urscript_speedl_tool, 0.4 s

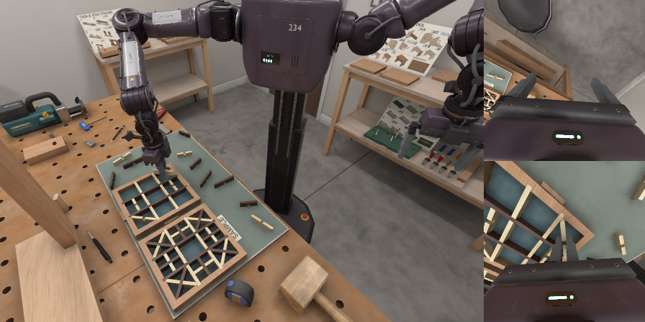R -302 642 648, 0 100 0, 13 0 99, 7. L 442 411 442, 0 100 0, 92 0 -38, 110. Base. Camera 702, -1 68 73, 100 2 0

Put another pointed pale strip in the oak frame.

speedl(in_tool([-0.002, 0.001, 0.013, 0.00, 0.00, 0.00]), a=5) # right
rq_move(254) # right
speedl(in_tool([0.000, 0.000, 0.000, 0.00, 0.00, 0.00]), a=5) # left
rq_move(0) # left
set_base([0.000, 0.000, 0.000])
